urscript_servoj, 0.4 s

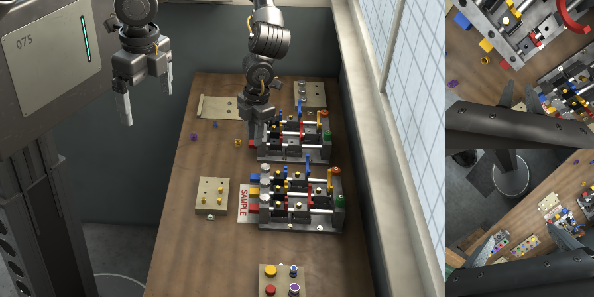R joints 134 -5 -96 119 -57 33 -138, 312 42 405, 0 0 -100, 0 100 0, 110. L joints 84 68 -114 124 -63 -17 26, 351 407 96, 2 -5 -100, 90 -42 4, 24. Torso joints 875. Base. Camera 875 -576 964, -42 65 -63, 84 54 0
servoj([2.3461, -0.0920, -1.6761, 2.0802, -0.9902, 0.5672, -2.4106]) # right
rq_move(0) # right
servoj([1.4613, 1.1928, -1.9938, 2.1593, -1.0921, -0.3007, 0.4508]) # left
rq_move(200) # left
set_torso([0.875])
set_base([0.000, 0.000, 0.0000])

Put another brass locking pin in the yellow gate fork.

servoj([2.3478, -0.0916, -1.6746, 2.0794, -0.9905, 0.5694, -2.4107]) # right
servoj([1.4431, 0.9566, -2.0096, 2.2871, -1.0755, -0.4132, 1.3465]) # left
set_torso([0.874])
set_base([0.000, 0.000, 0.0004])
